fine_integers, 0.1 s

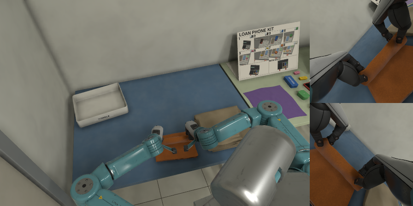R 520 -27 869, 17 -2 -99, 98 -9 17, 3, tips 16 33 125, 21 51 126, 6 52 126. L 549 119 868, 15 -7 -99, -92 36 -17, 1, tips 14 -35 124, 21 -51 126, 4 -51 126. Base. Camera 4 278 1781, 64 -18 -75, -33 -94 -6
52040,-2701,86904,22211,20299,1733,329,1555,3325,12456,2143,5074,12580,567,5234,12606,54922,11869,86782,-17207,25120,-2163,103,1380,-3491,12421,2142,-5074,12578,419,-5113,12603,0,0,0

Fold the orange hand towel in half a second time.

51886,-2683,86741,22236,20243,1820,0,2038,7345,10434,1786,2265,11079,495,3807,11805,54839,11883,86732,-17157,25071,-2180,0,1991,-7420,10426,1805,-2435,11159,519,-3596,11696,0,-1,0
